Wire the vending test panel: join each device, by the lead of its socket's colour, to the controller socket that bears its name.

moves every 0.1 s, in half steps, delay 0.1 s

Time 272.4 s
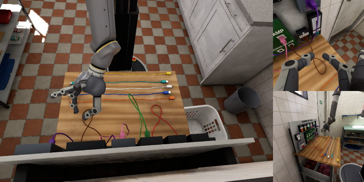C562 R464655309463573442417503556024t500475676i530624657m500523678r470623659e485508371

R502510534502540502500
R502512532500540502500
R498516531500538500500
R498520531500538500500
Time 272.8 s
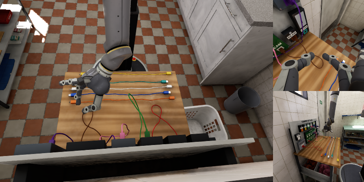C562 R463657317448573456437502578024t500475676i530624657m500523678r470623659e496510369

R498520529500538502500
R497522525502538502500
R497524521502538500500
R494526519500538500500e506530487
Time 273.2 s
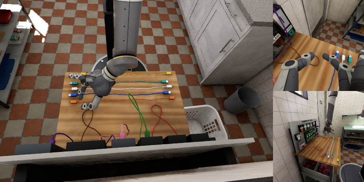C562 R462661323438573471459502591024t500475676i530624657m500523678r470623659e504515366

R492528519500538500500e496536486
R492528517500538500500e492540485
R490530515500536500500
R490530513502536500500
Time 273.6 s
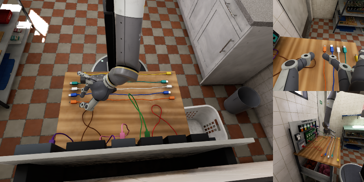C562 R461668328432573492491502600024t500475676i530624657m500523678r470623659e504522363

R491528511502534500500
R493524509500528500500
R493518507500518500500
R495510505500512500500
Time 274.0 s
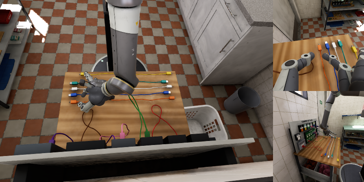C562 R459674331432573507513502599024t500475676i530624657m500523678r470623659e501531360

hold
hold
hold
R492506501
R480512505
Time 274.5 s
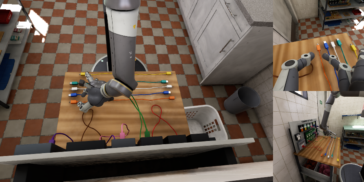C562 R458675331433573511518502598024t500475676i530624657m500523678r470623659e500533360

R465520507500502500500
R457528508
R461532509
R471532508500502500500
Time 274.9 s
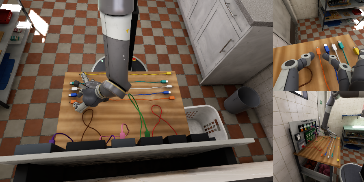C562 R451679332433573512519502598024t500475676i530624657m500523678r470623659e496537359

R484530504
R494528503
R500520500
R500516502t500505500m500495500
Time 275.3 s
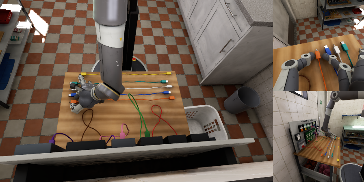C562 R447686333433573513520501598024t500475676i530624657m500523678r470624658e494543358

R501514506t500506500
R503512510m500495500
Rt500506500m500494500
Rt500506500m500494500
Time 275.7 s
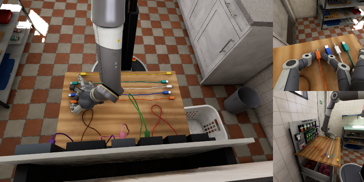C562 R447687333434573514520499598017t500478676i530624657m500518678r470625657e493544358

Rt500502499m500499499
Rt500510496i500498502m500488495r500499501
Rt500517493i500494505m500477489r500495504
Rt500522490i500493506m500470485r500491507
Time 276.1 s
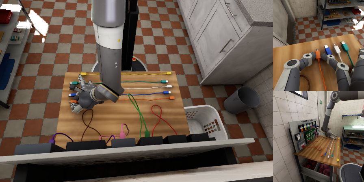C562 R447687334434573514520499598013t500480676i530624657m500516678r470624657e493544358

Rt500522491i500492506m500471486
Rt500521491i500492506r500493506
Ri500492506r500492506
Ri500492505
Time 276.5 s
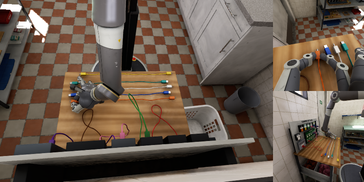C562 R447687334434573514520499598009t500481676i530615665m500514677r470623658e493544358

R501506504i500492505
R501500504i500492505
R500486502494496503500i500492505r500492506e506484501
R500470500494492503500i500492504e511464505
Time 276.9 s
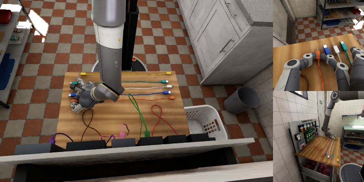C562 R447687335434574514520499598009t500481676i530606671m500514677r470621659e493543359

R502458498494486503500i500495502r500492506e519454506
R506452497496480503500t500515494i500496502m500480491r500492505
R508454497498472500500t500510497i500495502m500487496r500492505
R512458496498468500500m500487495r500492505
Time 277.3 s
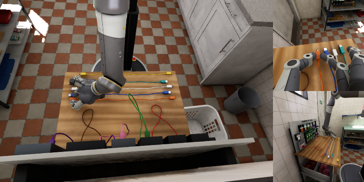C562 R448678334432573505510502600010t500481676i530598675m500514677r470612666e496533360

R514460496500466502500i500497501r500492504
R517462494500464502500t500511496r500493504
R517464494500466500500r500494504
R518464496500466500500r500496503
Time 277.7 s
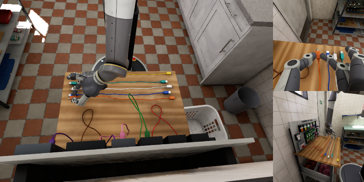C562 R450670333432573489486502599011t500481676i530594676m500515678r470604671e502522363

R520464497500464500500t500512496m500484494r500495503e498458518
R524466497500464500500r500494503
R526468495500466500500t500514495m500481492r500496502
R526470495500466500500t500515494m500478491
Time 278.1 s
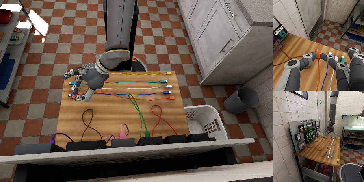C562 R455662331438573471460502592010t500481676i530594676m500515678r470598675e503513367

R528472494500464500500t500517493m500476489
R528472494500464500500t500519492m500473487
R529472492500466500500t500521491m500471486
R531474492500466500500
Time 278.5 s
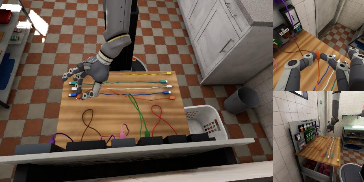C562 R462655330449573454434502575010t500482676i530594676m500515678r470595676e500506371

R535476487500464500500t500520491
R538476485500464500500m500471485
R540476481500464500500
R541478474500464498500
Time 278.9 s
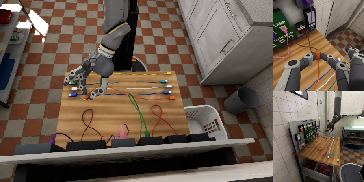C562 R470649327463573442416501555009t500482676i530594676m500515678r470595676e496500375

R541482472500466498500
R542484466500466498500
R547490456500468500500
R550494447500472500500
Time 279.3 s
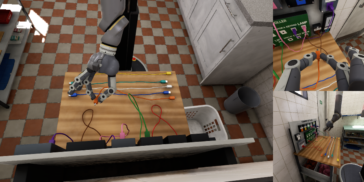C562 R480645320480573435405501530009t500482676i530594676m500515678r470595676e493496378

R554500434500474498500t500517492m500475488r500499500
R553504427500478498500t500516493m500478490
R555512426500484500500t500517492m500475488
R561518429500488500500t500519491m500472486
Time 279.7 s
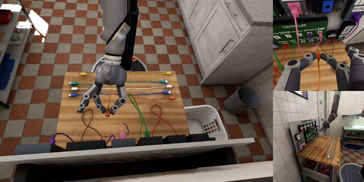C562 R492644306494573432401501511009t500482676i530594676m500515678r470594676e493498376

R563522441500492498500t500520491m500471486
R561522454
R550522465500498498500
R535520471
